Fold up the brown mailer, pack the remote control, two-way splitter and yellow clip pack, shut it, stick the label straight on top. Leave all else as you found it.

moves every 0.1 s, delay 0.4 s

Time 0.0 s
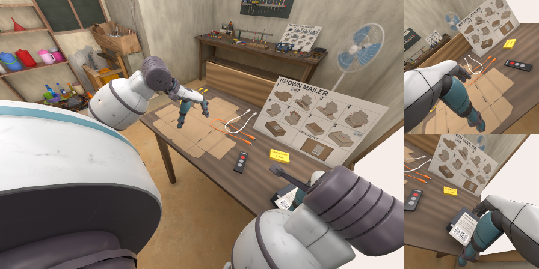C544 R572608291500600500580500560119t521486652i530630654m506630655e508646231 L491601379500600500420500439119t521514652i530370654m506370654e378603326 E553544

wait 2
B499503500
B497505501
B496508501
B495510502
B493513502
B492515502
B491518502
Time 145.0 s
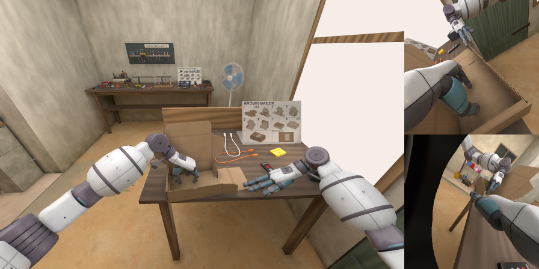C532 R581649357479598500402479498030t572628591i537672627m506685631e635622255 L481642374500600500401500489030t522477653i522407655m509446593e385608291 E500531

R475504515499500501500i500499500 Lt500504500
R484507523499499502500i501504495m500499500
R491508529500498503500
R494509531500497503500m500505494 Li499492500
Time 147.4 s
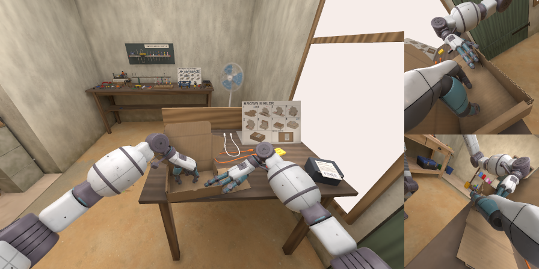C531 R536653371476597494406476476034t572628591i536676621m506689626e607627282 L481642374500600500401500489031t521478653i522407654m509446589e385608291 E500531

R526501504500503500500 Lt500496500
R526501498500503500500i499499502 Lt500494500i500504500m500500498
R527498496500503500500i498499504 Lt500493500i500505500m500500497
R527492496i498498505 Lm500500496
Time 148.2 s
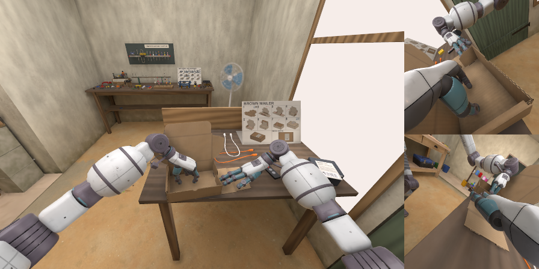C531 R555651374475597496405475481035t572628591i538678617m506689626e614623281 L481642374500600500401500489031t521478653i522407654m509446586e385608291 E500531

R515461505 Lt500497500m500501502
R512467504e515479507 Li500501500m500501503
R508481503e513484504 Lm500500503
Re505494501
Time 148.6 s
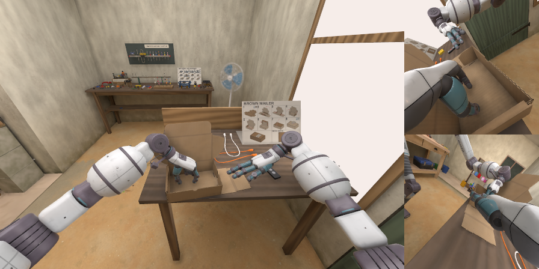C531 R565633376476597496405476482034t572628591i538677620m506689626e619617283 L481642374500600500401500489031t521478653i522407654m509445584e385608291 E500531

Li500502500
R499502503 Lt500496500
hold
Lm500500499
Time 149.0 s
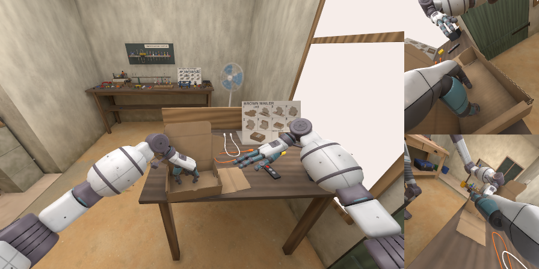C531 R568625376476597496405476482034t572628591i538677619m506689626e624611285 L481642374500600500401500489031t521478653i522407654m509446588e385608291 E500531

hold
R500502503
hold
hold
hold
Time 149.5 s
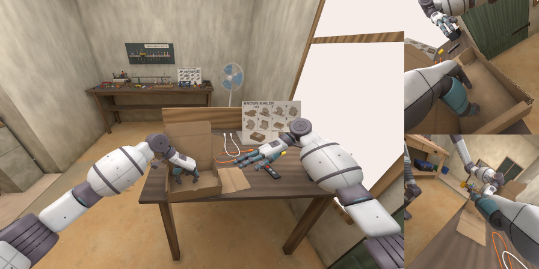C531 R568625376476597496405476482034t572628591i538677619m506689626e624611285 L481642374500600500401500489031t521478653i522407654m509446587e385608291 E500531

Rt504498501i499498502m500499501
Rt522478514i494489513m499478517
Rt526443536i489476522m499413527
Rt500409554i488465526m501376487
Rt448392549i490466520m503399451
Rt432415526i495477510m503455448
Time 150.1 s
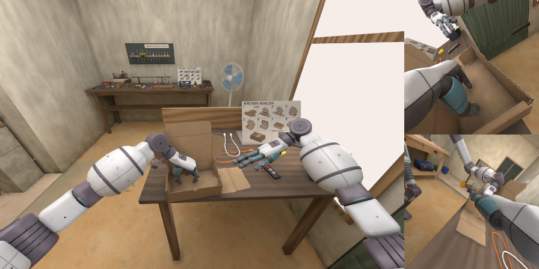C531 R568625376476597496405476482035t580623594i536674623m506684632e623611285 L481642374500600500401500489031t521478653i522407654m509446587e385608291 E500531

Rt445449505
Rt477476496m500497491
Rt490491497m500500494
Rt494497499m500500495
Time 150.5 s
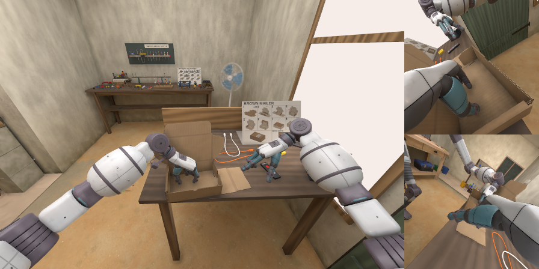C531 R568625376476597496405476482055t564522654i523637650m508558611e624611285 L481642374500600500401500489031t521478653i522407654m509446587e385608291 E500531

hold
hold
hold
hold
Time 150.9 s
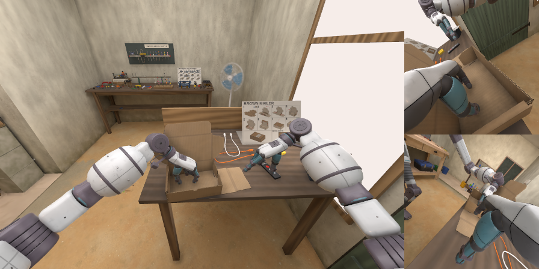C531 R568625376476597496405476482085t524486652i522629652m508554594e623611285 L481642374500600500401500489031t521478653i522407654m509446587e385608291 E500531

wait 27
Rt499505501i499496501 L500499498500499500500
Rt499508501i499488502 L501483497500497500500
Rt500510501i500485502 L502467497500496500500t500501500i500499500m500500506
Rt500510500i500486501 L501459496500497500500
Rt500511500i500489500 L498462494500497500500
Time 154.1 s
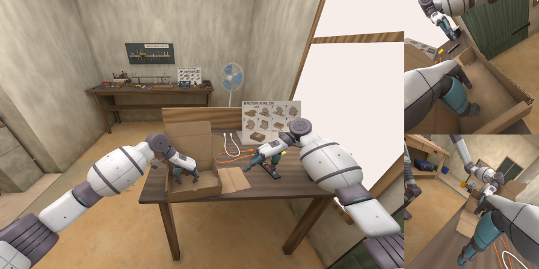C532 R568625376476597496405476482083t522488652i522628653m508554593e624611285 L481642373500600500401500488029t521476653i522408654m509446587e385608290 E500531

Rt500511500i500489500 L491466494500497500500
Rt500511500i500489500 L476479493
Rt500511500i500489500 L463491493e473490484
Rt500511500i500489500 L457498493
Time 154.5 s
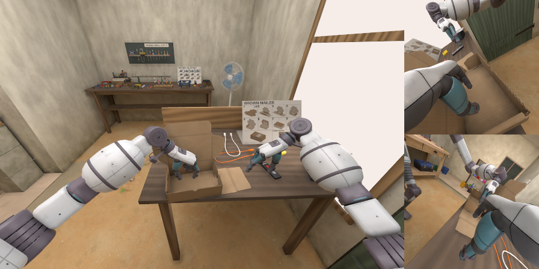C532 R568625376476597496405476482063t522499653i521612654m508554593e624611284 L482628372500600500401500484029t521476653i522407654m509446592e383603292 E500531

Rt500511500i501490500 L458501493
Rt500510500i501489500 L471511494
Rt500510500i501491500 L485521497
Rt500509500i500496500 L496529499499500500500
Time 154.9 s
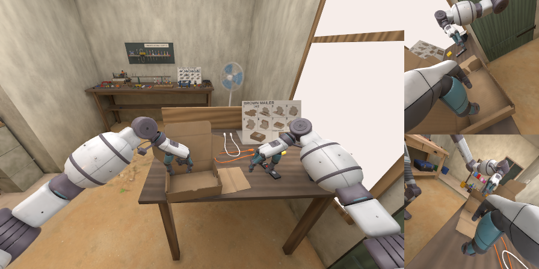C532 R568625376476597496405476482040t521515653i521596654m508554593e624611284 L468620368500600501402500482030t521477653i522407654m509446593e373598286 E500531

Rt500499500 L502530501
Rt501504499i501493499m500500499 L503527501
Rt500501500i500499500m500501500 L502521500
Rt500504500i500499500 L500517499
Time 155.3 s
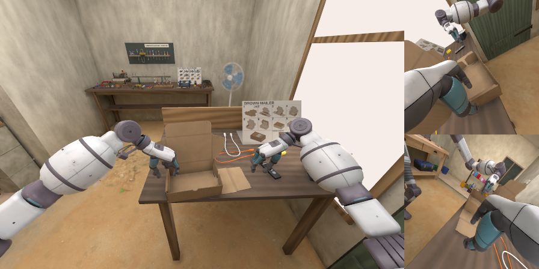C532 R568625376476597496405476482022t521527653i523585655m508554593e624611284 L459627366500600500402500482030t521477653i522407654m509446593e368600279 E500531

Rt500504501m500500501 L500517499
Rt500506499i501494499m500500499 L499520499
Rt500501500i500500501m500499500 L499514501
Rt499500500i500501501 L499508500
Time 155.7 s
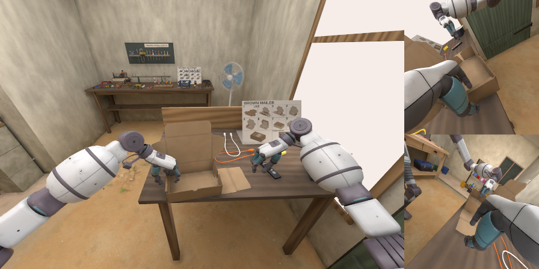C532 R568625376476597496405476482019t522529653i523583654m508555592e623611284 L460635367500600500402500482030t521477653i522407654m509446590e369603278 E500531

Rm500500501
hold
hold
Li500500501
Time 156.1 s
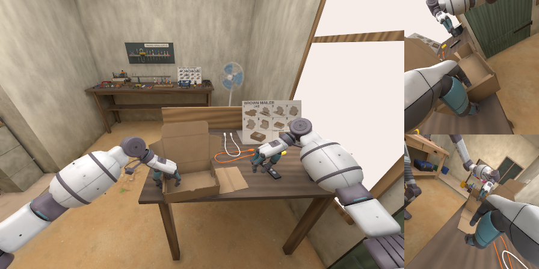C532 R568625376476597496405476482015t522533653i523582655m509554593e624611284 L460642367500600500402500482030t521477653i522407654m509446593e370606276 E500531

hold
R500500499
R500499498
L500502500
hold
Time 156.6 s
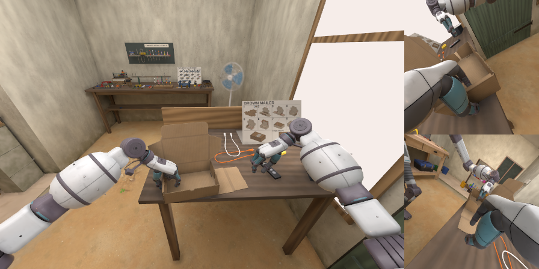C532 R568625376476597496405476482016t521532653i523583655m509554593e624611284 L460641367500600500402500482030t521477653i522407655m509446593e369606276 E500531

hold
R500498500500501503500 L501491500i499499500
R500494499500502505500 L500480500
R500491498501503507500 L497476499
R500491498501503508500 L492481497500499500500i500500499e492488500
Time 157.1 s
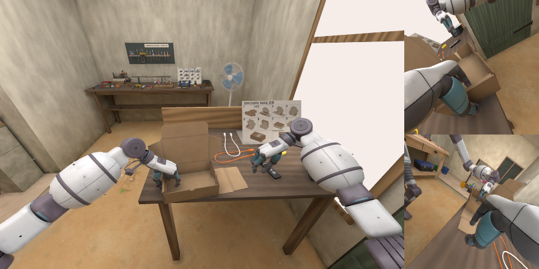C532 R568625375476597496405476482016t521532653i523583655m509554593e624611284 L460641367501600500402501482030t521477653i522407655m509446593e369606276 E500531

R500491498500503508500 L488492496
R499490498500504508500 L486503496500499500500
R499491498500504507500 L490512497
R500491498501503507500 L496511500
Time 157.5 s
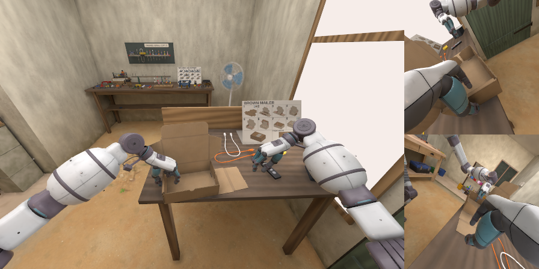C532 R567622375468595497406468485016t521532653i523583655m509554593e624613281 L459634366500600500402500481030t521477653i521407655m509446593e367602277 E500531

R501491498501503508500 L499511500
R500492499500503508500
R499491500500503508500 L498509500499500499500
R499492499500504508500 L497509499499499497500m499499505
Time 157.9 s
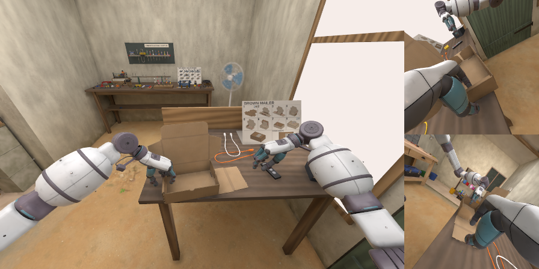C532 R567617374457590500410457490016t521532653i523583655m509554593e625616278 L455635365500600501402501480030t521477653i522407654m509446590e365602275 E500531

R499492498500504508500 L496509499500499496500
R500492499501503508500 L497509500500500495500m499499506
R500496500501503508500 L497509500499500496500m500499507
R500502500500503507500 L497509500499500496500
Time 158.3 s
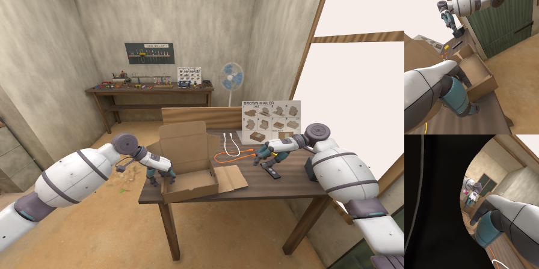C532 R566613374447585503415447494016t521532653i523583655m509554593e624619275 L455635365502600501402502480030t521477653i522407654m509446589e364602273 E500531

R500511501500502506500 L497510500499500496500m500499507
R500518502500502504500 L497510500500500496500m500499507
R501522502500501502500 L497510500499500496500m500500507
R501521503 L498511500499500495500m500500507
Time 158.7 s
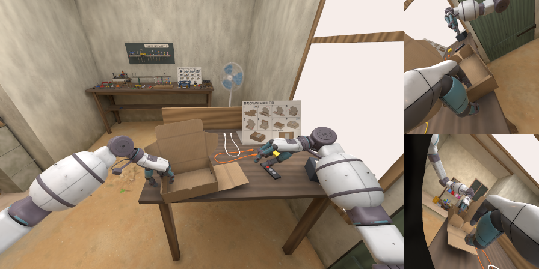C532 R566610373437577507422437498016t521532653i523583655m509554593e623623271 L454635365509600503403509480030t521477653i522406654m508445590e363603271 E500531

R501521503 L498511500499500495500m500500508
R501522502 L498511500499500496500
R501522503 L498511500499500496500
R501521503 L498512500499500496500
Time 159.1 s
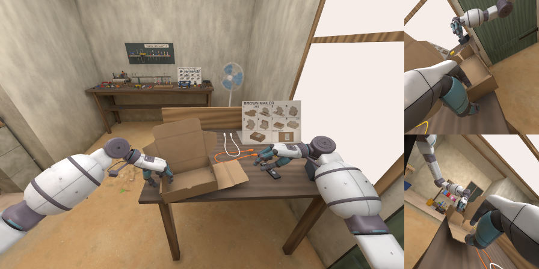C532 R567617373434575508425434499016t521532653i523583655m509554593e621627269 L453635365514599504403515480030t521477653i522406654m509445591e362605268 E500531

R501519503 L498512500499501496500
R501517502e501501498 L498512500499501496500
R501510502 Lm499500506
R501504502
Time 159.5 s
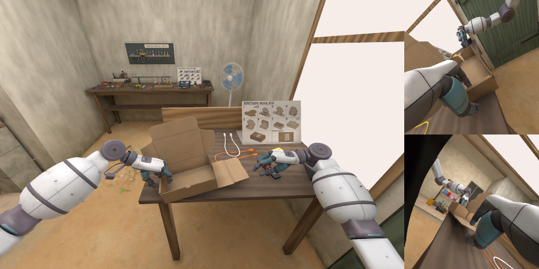C532 R567627374434575508425434499016t521532653i523583655m509554593e619629268 L453635365522597506405522480030t521477653i522406654m509446593e361606265 E500531

L501511501498500500500
hold
hold
hold
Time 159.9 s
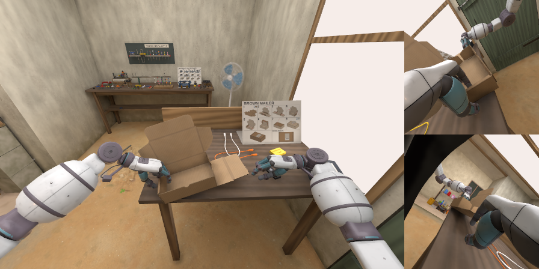C532 R568631374434575508425434499016t521532653i523583655m509554593e619629267 L452635365525597507405526481030t521477653i522406654m508446593e361607263 E500531

Lm500499505
R499502503
hold
R500501502
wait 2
R488504504
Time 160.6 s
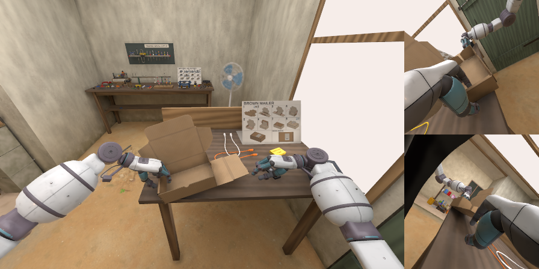C532 R568632375434575508425434499016t521532653i523583655m509554593e619629268 L452635365525596507405526481030t521477653i522406654m508446593e361607263 E500531

R476507507
R471508508
R475505507
R485494505 L501511501498500501500
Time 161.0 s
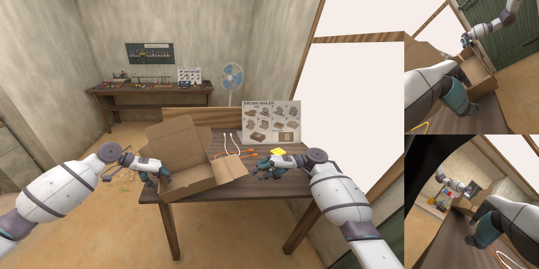C532 R567632375434575508425434499016t521532653i523583655m509554593e618629268 L452635365525596507405526481030t521477653i522406654m508446593e361607263 E500531

R494483503499500499500 L503510501498500503500m500499505
R496481503498499499500 L505509501497500506500
R494486505497497500500 L506509502496500509500
R491491506497496500500i499501499 L507509502496501510500
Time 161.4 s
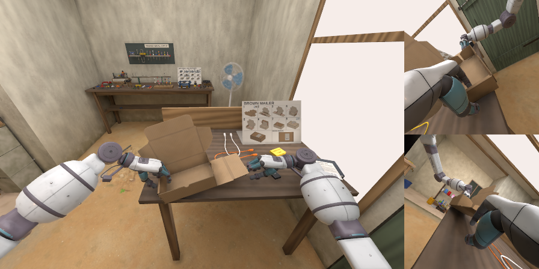C532 R556632377434575508425434499016t521532653i523583655m509554593e614631270 L452635365525597507405526481030t521477653i522406654m508447592e361607263 E500531

R489495506497496500500 L507508501496501509500m500498507
R488497506498496499500 L506508501497500509500
R487496506498496498500i499502500 L506508501497500509500
R481492504499495494500 L504508501497501506500m499497508
